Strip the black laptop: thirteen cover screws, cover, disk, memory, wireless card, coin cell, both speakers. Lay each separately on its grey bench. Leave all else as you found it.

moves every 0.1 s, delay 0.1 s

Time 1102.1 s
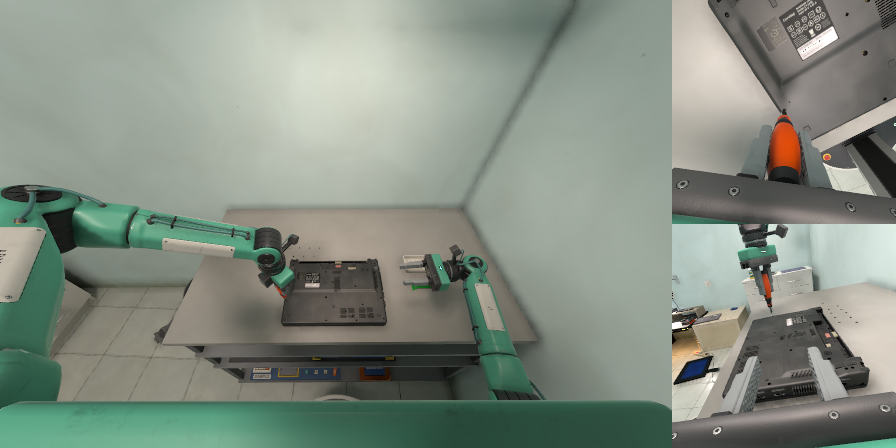C546 R555656349401512499499500600050e595647257 L459658334500600500561500421026e379560314 E500546

L500504499500509500500
L499504499500477500500
L499504499500453500500e497511497
L499504499500442499500e497513496
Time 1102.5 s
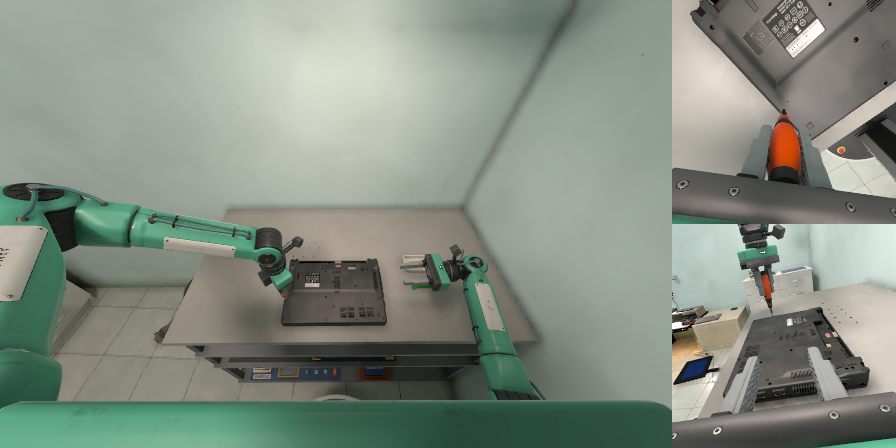C546 R555657349401512499499499600050e595647258 L459659335500600500577500437026e379562313 E500546

L499504499500439500500e497514496
L499504499500437500500e496515495
L499504499500438500500e497516495
L499504499500439500500e497515495
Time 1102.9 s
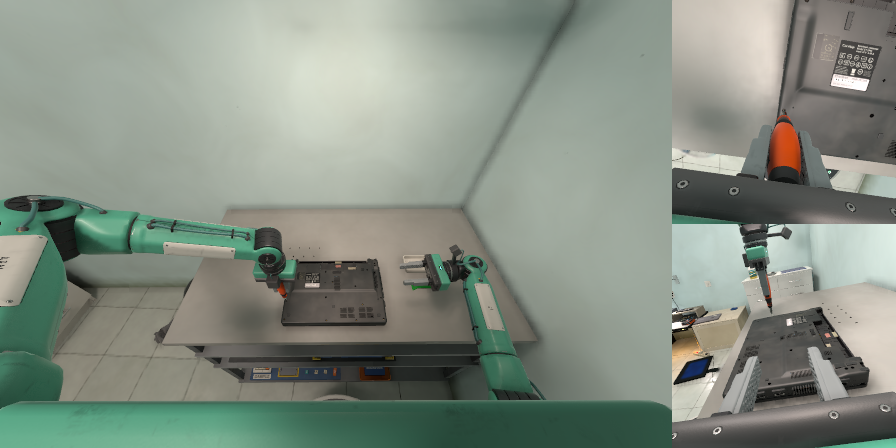C546 R555657349401512499499499600050e595647258 L459659335500600499598500520026e377567311 E500546

L499504498500438500500e497515495
L499504498500438500500e496515494
L499504498500437500500e497516494
L500504499500438500500e497516494
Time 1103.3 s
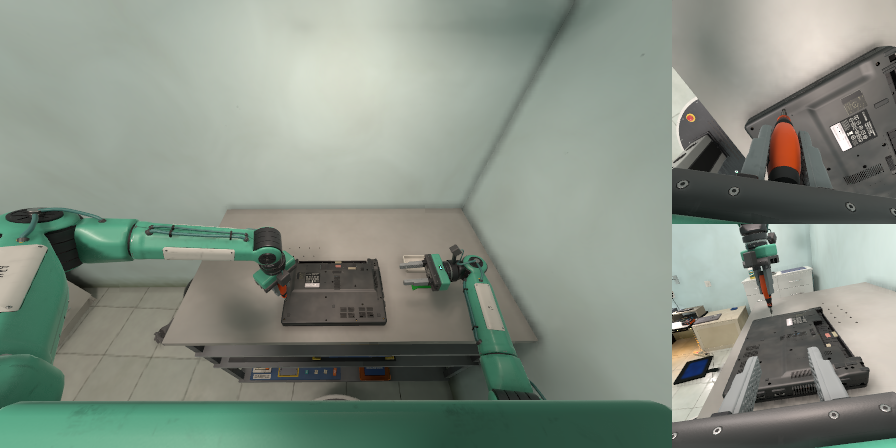C546 R555657349401512499499499600050e595647258 L459659335500600500545501589026e375572309 E500546

L500504499500438500500e497516494
L500504499500438499500e498515494
L500504499500438499500e497515493
L500504499501438499500e498516493
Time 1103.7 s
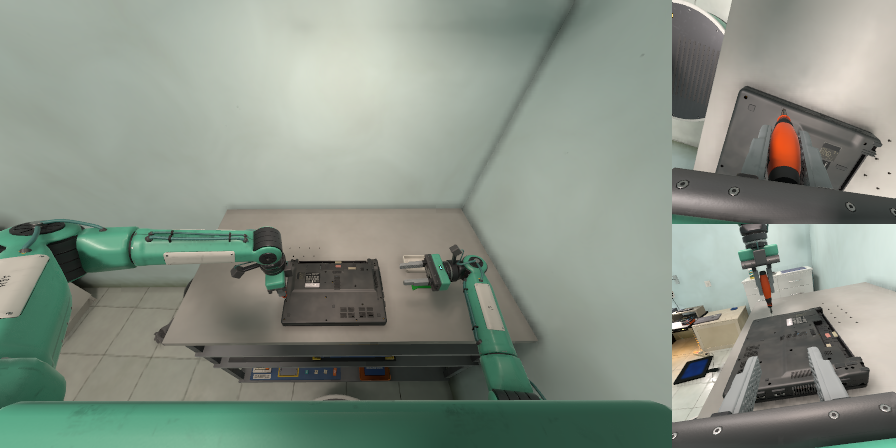C546 R555657349401512499499499600050e595647258 L459659335500600499459501591026e374577307 E500546

L500504499501438500500e498516493
L500504499500438499500e499516493
L500504499500438499500e498514493
L500504499501438499500
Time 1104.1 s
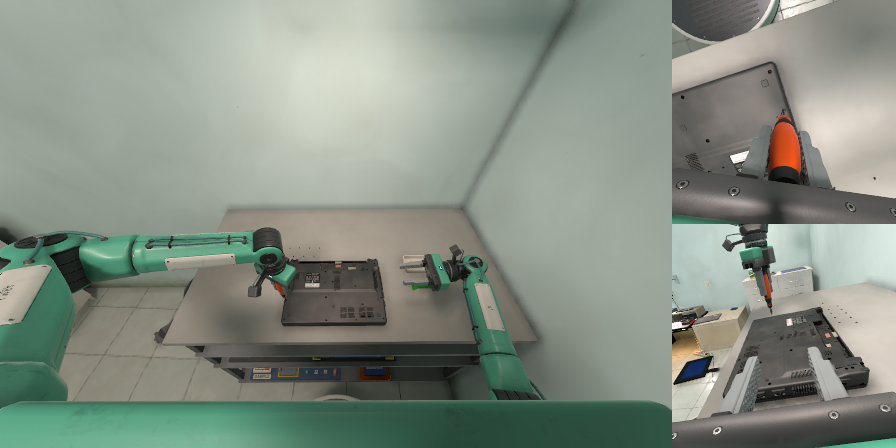C546 R555657349401512499499499600050e595647258 L459659335500600499403500524026e374582304 E500546

L500504499501438499500
L500504499500439499500
L500504500500438500500e501515494
L500504499500438500500e501514494
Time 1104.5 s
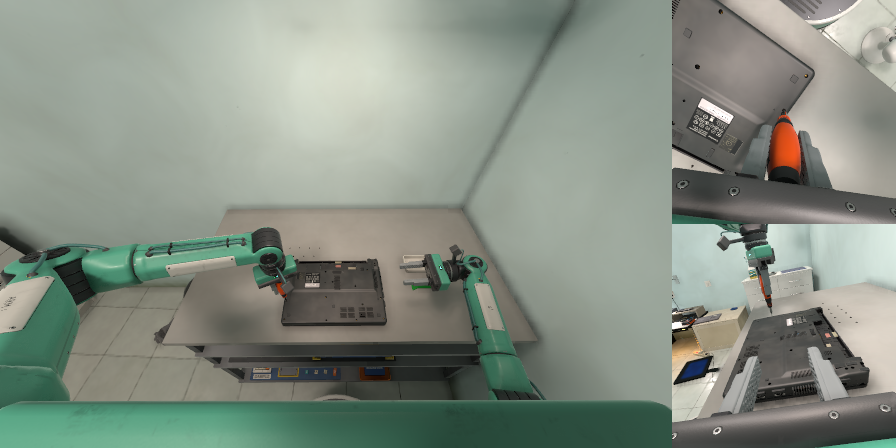C546 R555657349401512499499499600050e595647258 L459659335500600499420499440026e374588302 E500546

L499504499501438500500e500516492
L499504499501438500500e501517491
L499504499501442499500e501516491
L499504499500463500500
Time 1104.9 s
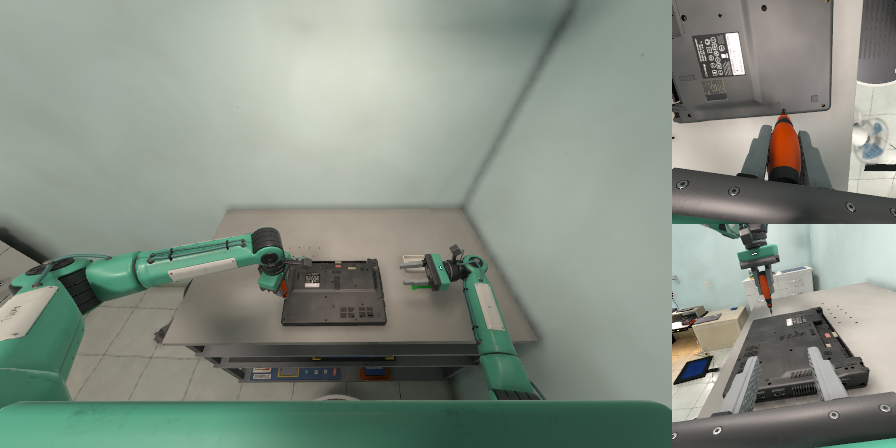C546 R555657349401512499499499600050e595647258 L459659335500600500495500400026e374594298 E500546

L499504499500485500500
hold
hold
L499501499
L499498499500503500500
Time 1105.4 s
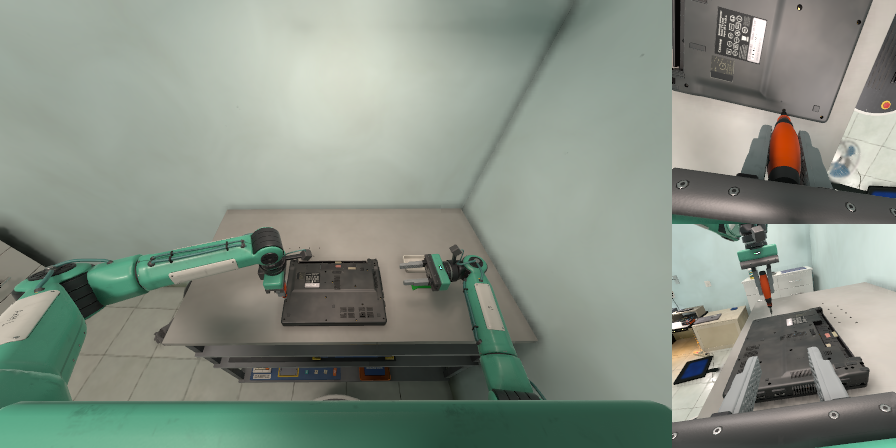C546 R555657349401512499499499600050e595647258 L459659335500600500507500400026e374595298 E500546

L499497499500523500500
L500498499500546500500e499488506
L500499498500558500500
L500498499500560500500
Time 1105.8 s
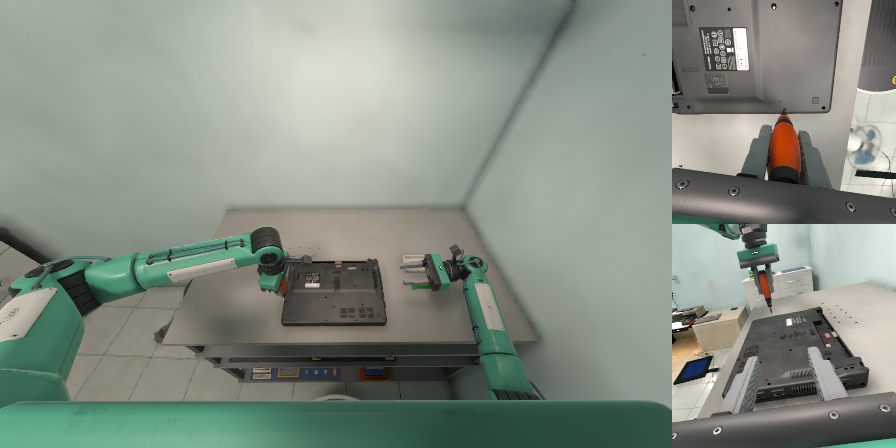C546 R555657349401512499499499600050e595647257 L459659334500600500462500407026e374591299 E500546

L500499499500560500500e500485508
L500499499500560500500
L500499499500560500500
L500499499500559500500e501487507
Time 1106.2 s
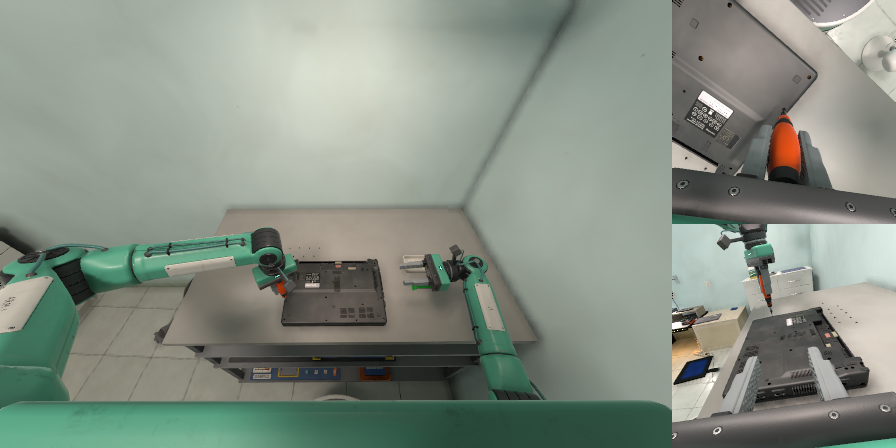C546 R555657349401512499499500600050e595647257 L459658334500600500404500472026e373586302 E500546

L499499499500560500500
L500499499500560500500
L500499499500560500500e503487507
L500499499500560500500
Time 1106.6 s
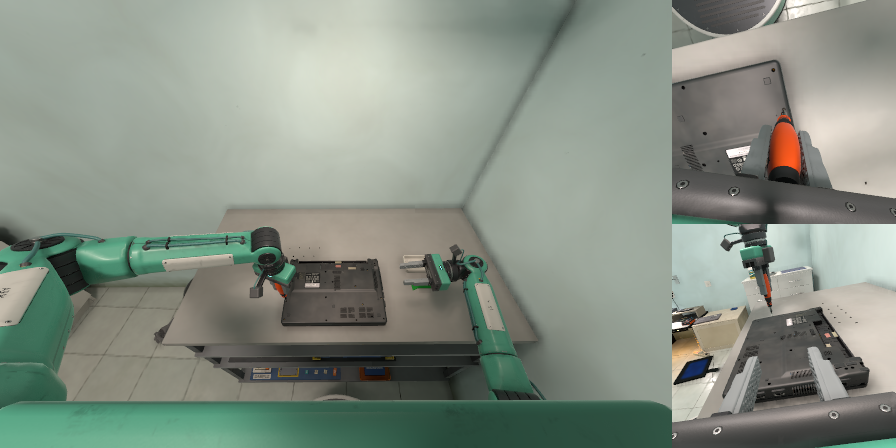C546 R555656349401512499499500600050e595647257 L459658334500600500418500557026e373580305 E500546

L500499499500560500500
L500499499500560500500e503489506
L499499499500559500500
L500499499500560500500e504487507
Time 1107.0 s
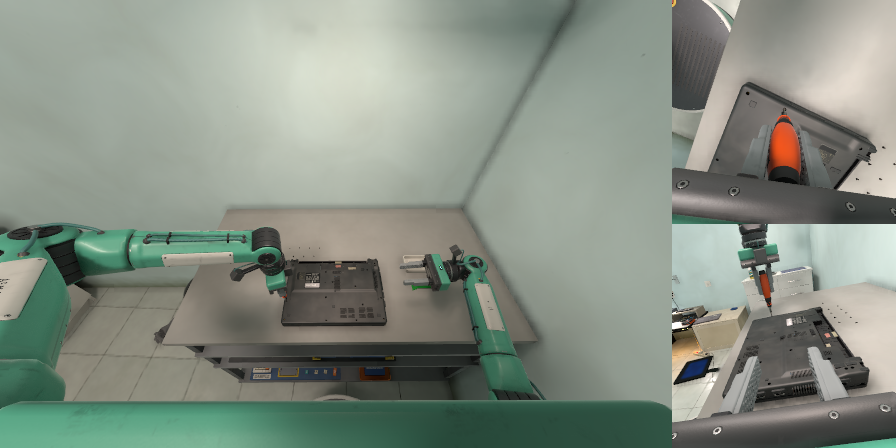C546 R555657349401512499499500600050e595647257 L459658334500600499493501600026e374575307 E500546

L500499499501561500500
L500499499501561500500
L500499499500560500500e504488506
L500499500500560500500
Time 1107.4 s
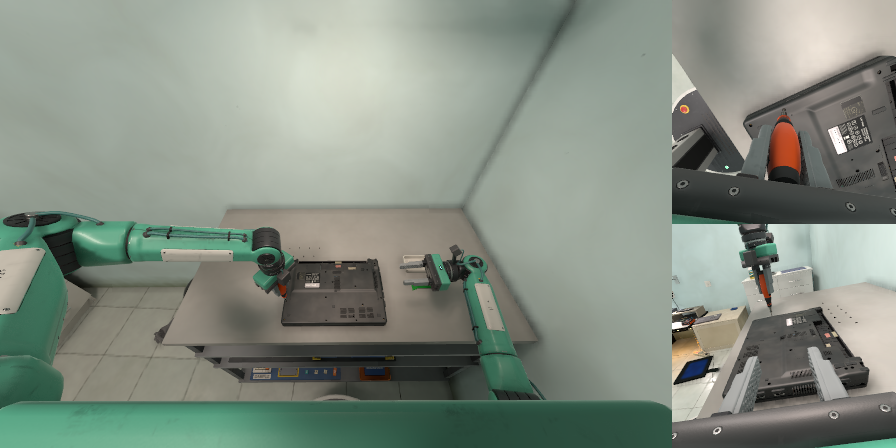C546 R555657349401512499499500600050e595647257 L459659334500600500574500567026e376569309 E500546

L500499500500560500500
L500499499500559500500e505488506
L500499499500560500500
L500498499500560500500
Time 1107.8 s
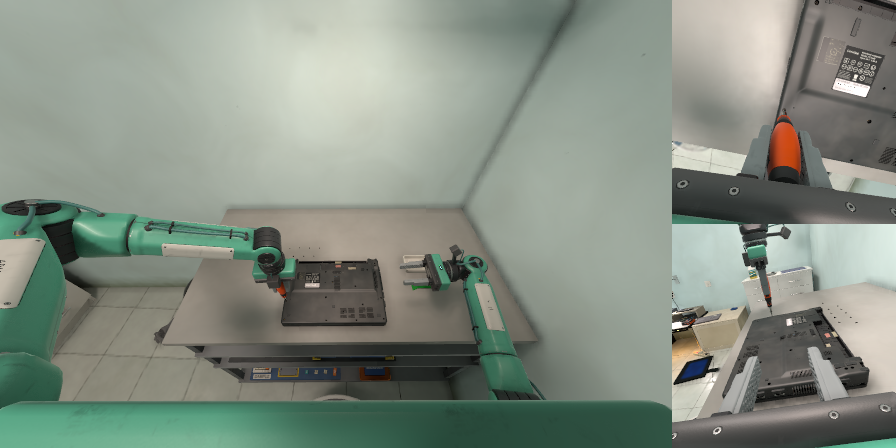C546 R555657349401512499499500600050e595647257 L459658334500600500599500485026e377564312 E500546

L500499499500561500500e504487505
L500500498500557500500
L501502499500535500500
L500505499500508500500
